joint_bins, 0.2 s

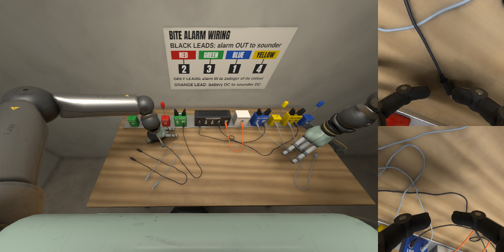R joints 107 88 -112 101 -78 6 -26, 428 -515 125, 10 14 -99, -64 76 5, 24, tips 0 -22 129, 23 102 130, 0 20 130, -23 103 129. L joints 88 34 -110 104 -67 -18 95, 524 171 24, 18 4 -98, -45 89 -5, 24, tips 0 22 129, 23 -101 131, 0 -20 131, -23 -102 130. Torso joints 791. Base. Head 0 52. Camera 130 -2 661, 62 0 -79, 0 -100 0

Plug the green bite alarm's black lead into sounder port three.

128 128 128 128 129 128 128 49 128 128 128 128 128 128 128 128 128 128 128 128 123 126 126 125 132 124 126 49 128 128 128 128 128 128 128 128 128 128 128 128 129 128 128 128 128 128
